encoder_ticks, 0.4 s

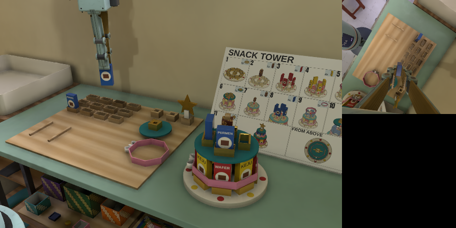R joints -9 16 116 2 47 74, 624 103 242, 1 2 -100, 91 40 2, 17. Torso joints 19. Camera -140 -580 551, 77 45 -45, 49 -87 -4
1945,2224,3371,2068,2588,2891,17,19

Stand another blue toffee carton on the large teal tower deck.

2046,2195,3389,2046,2606,2611,13,19
